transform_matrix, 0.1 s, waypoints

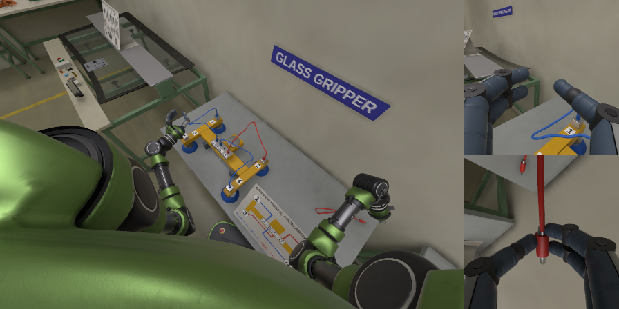R 414 -550 1098, 29 -62 -73, 95 28 13, 7, tips 0 -12 143, 12 11 146, -12 13 146. L 566 467 1207, 95 30 7, 30 -95 -5, 28, tips 0 23 146, 12 -22 146, -12 -22 147. Base. Camera 96 21 1806, 47 15 -87, 31 -95 0
right matrix: -0.124 0.950 0.286 0.414 0.731 0.282 -0.621 -0.550 -0.671 0.133 -0.730 1.098; gripper: 0.007; thumb: 0.000 -0.012 0.143; index: 0.012 0.011 0.146; middle: -0.012 0.013 0.146
left matrix: -0.049 0.302 0.952 0.566 -0.063 -0.952 0.299 0.467 0.997 -0.045 0.066 1.207; gripper: 0.028; thumb: 0.000 0.023 0.146; index: 0.012 -0.022 0.146; middle: -0.012 -0.022 0.147
base: 0.000 0.000 0.000

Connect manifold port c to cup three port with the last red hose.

right matrix: 0.175 0.906 0.385 0.420 0.604 0.210 -0.769 -0.551 -0.778 0.367 -0.511 1.183; gripper: 0.000; thumb: 0.000 0.014 0.129; index: 0.012 -0.010 0.135; middle: -0.012 -0.009 0.135
left matrix: -0.046 0.302 0.952 0.565 -0.060 -0.952 0.300 0.467 0.997 -0.043 0.062 1.207; middle: -0.012 -0.022 0.146
